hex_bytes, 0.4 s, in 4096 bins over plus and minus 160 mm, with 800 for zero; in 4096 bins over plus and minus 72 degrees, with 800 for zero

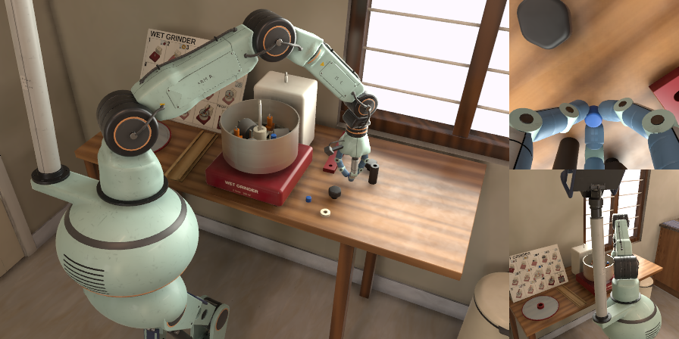R 271 947 1208, 0 100 0, 5 0 100, 11, tips 0 -14 146, 11 6 146, -11 7 145. Base. Camera 979, -1 61 79, 100 2 0

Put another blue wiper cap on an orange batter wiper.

9058113B37FC7FA843FFF800800800800800800800800800800800800
